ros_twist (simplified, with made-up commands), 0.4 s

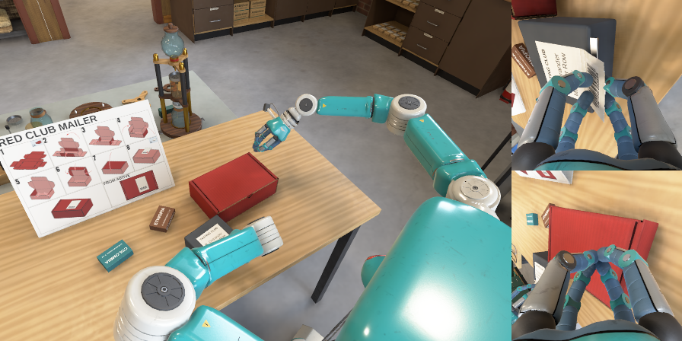R 637 -240 141, 38 61 -69, -63 -37 -68, 0, tips 0 -6 123, 9 0 123, 0 5 124, -9 0 123. L 455 83 89, 47 -4 -88, -68 -65 -34, 12, tips 0 11 123, 15 0 124, 0 -14 123, -12 0 123. Base. Camera 156 420 861, 41 -57 -71, -76 -64 8

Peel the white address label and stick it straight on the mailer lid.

right_twist: {linear: {x: 0.000, y: 0.000, z: 0.000}, angular: {x: 0.00, y: 0.00, z: 0.00}}
right_gripper: {position: 0.000}
right_thumb: {thumb_x: 0.000, thumb_y: 0.000, thumb_z: 0.000}
right_index: {index_x: 0.000, index_y: 0.000, index_z: 0.000}
right_middle: {middle_x: 0.000, middle_y: 0.000, middle_z: 0.000}
right_ring: {ring_x: 0.000, ring_y: 0.000, ring_z: 0.000}
left_twist: {linear: {x: -0.003, y: -0.001, z: 0.007}, angular: {x: 0.00, y: 0.00, z: 0.00}}
left_gripper: {position: 0.016}
left_thumb: {thumb_x: 0.000, thumb_y: 0.000, thumb_z: 0.000}
left_index: {index_x: 0.000, index_y: 0.000, index_z: 0.000}
left_middle: {middle_x: 0.000, middle_y: 0.000, middle_z: 0.000}
left_ring: {ring_x: 0.017, ring_y: 0.000, ring_z: 0.001}
cmd_vel: {linear: {x: 0.000, y: 0.000}, angular: {z: 0.000}}
